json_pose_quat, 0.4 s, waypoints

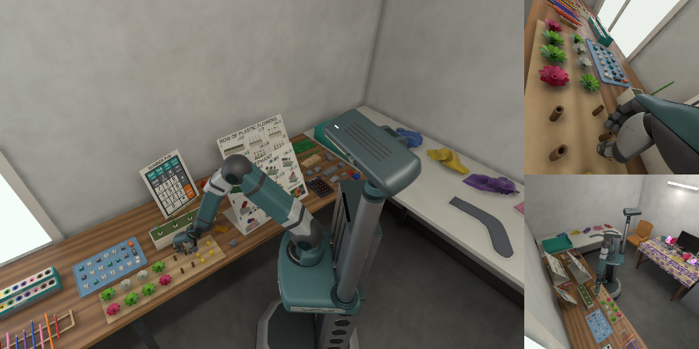R 570 -98 31, 0 0 -100, 98 -22 0, 25, tips 15 27 125, 24 67 125, 7 67 125. Base. Camera 151 690 1192, 6 -75 -66, -100 -6 -3
{"arm": {"position": [0.570, -0.098, 0.031], "rotation": [0.001, -0.780, -0.626, 0.001], "gripper": 0.025, "thumb": [0.015, 0.027, 0.125], "index": [0.024, 0.067, 0.125], "middle": [0.007, 0.067, 0.125]}, "base": [0.000, 0.000, 0.000]}

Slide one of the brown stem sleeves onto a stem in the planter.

{"arm": {"position": [0.570, -0.098, 0.032], "gripper": 0.013, "thumb": [0.015, 0.034, 0.125], "index": [0.024, 0.061, 0.125], "middle": [0.007, 0.061, 0.125]}}
